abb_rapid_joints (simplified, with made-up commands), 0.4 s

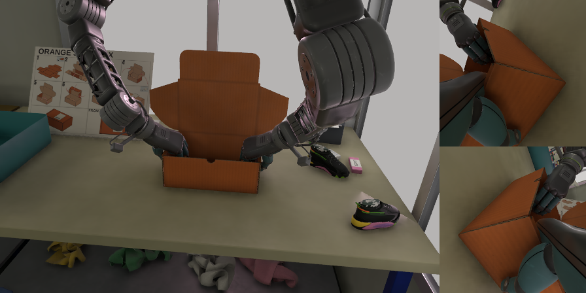R joints -6 45 -55 101 79 -48 -139, 177 -96 31, 29 44 -85, -83 56 1, 5, tips 15 30 125, 20 50 124, 4 51 124, -12 52 121. L joints -41 16 -67 86 -89 -67 63, -12 38 30, 29 44 -85, -83 56 1, 5, tips 12 -36 123, 20 -55 124, 4 -56 124, -12 -56 120. Torso joints 577. Base. Camera -333 -773 495, 45 78 -43, 87 -49 4
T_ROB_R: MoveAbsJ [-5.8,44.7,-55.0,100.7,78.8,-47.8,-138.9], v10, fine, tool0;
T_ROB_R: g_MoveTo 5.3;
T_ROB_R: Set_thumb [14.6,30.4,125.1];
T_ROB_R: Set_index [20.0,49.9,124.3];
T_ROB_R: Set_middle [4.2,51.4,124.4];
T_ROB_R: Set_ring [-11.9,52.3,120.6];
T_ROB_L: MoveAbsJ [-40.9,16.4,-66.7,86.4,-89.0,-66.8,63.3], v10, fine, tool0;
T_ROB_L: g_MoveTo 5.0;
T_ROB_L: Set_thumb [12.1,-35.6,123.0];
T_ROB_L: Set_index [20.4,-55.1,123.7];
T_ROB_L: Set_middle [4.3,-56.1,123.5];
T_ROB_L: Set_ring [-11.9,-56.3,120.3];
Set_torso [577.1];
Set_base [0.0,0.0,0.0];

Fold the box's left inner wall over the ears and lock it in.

T_ROB_R: MoveAbsJ [-5.7,45.0,-54.9,101.1,78.8,-47.9,-138.7], v10, fine, tool0;
T_ROB_R: g_MoveTo 0.0;
T_ROB_R: Set_thumb [15.8,42.3,122.1];
T_ROB_R: Set_index [19.6,39.9,119.7];
T_ROB_R: Set_middle [4.3,50.9,123.4];
T_ROB_R: Set_ring [-11.9,52.0,120.8];
T_ROB_L: MoveAbsJ [-39.5,14.9,-66.1,82.8,-88.3,-65.9,64.1], v40, fine, tool0;
T_ROB_L: g_MoveTo 0.0;
T_ROB_L: Set_thumb [15.9,-45.4,119.8];
T_ROB_L: Set_index [20.4,-51.1,122.7];
T_ROB_L: Set_middle [4.3,-55.6,123.7];
T_ROB_L: Set_ring [-11.7,-56.7,120.7];
Set_torso [575.3];
